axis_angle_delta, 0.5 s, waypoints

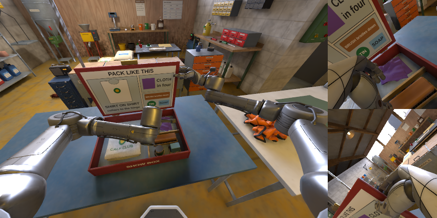R 749 -67 371, -18 98 0, 98 17 8, 12, tips 16 36 134, 25 65 135, 7 64 135, -11 43 71. L 538 33 140, -1 -4 -100, -100 -10 1, 56, tips 13 -15 134, 25 -86 136, 6 -87 135, -11 -88 132. Base. Head 0 42. Camera 140 -1 648, 74 0 -67, 0 -100 0

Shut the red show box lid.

right position: 0.0 0.1 0.0; rotation: -0.99 0.02 -0.15 0.1; gripper: 1.1; thumb: 0.0 0.0 0.0; index: 0.0 0.0 0.0; middle: 0.0 0.0 0.0; ring: 0.0 0.0 0.0
left position: 2.8 18.6 2.9; rotation: 0.21 0.31 -0.93 10.7; gripper: 5.6; thumb: 0.0 0.0 0.0; index: 0.0 0.0 0.0; middle: 0.0 0.0 0.0
base: 0.0 0.0 0.0
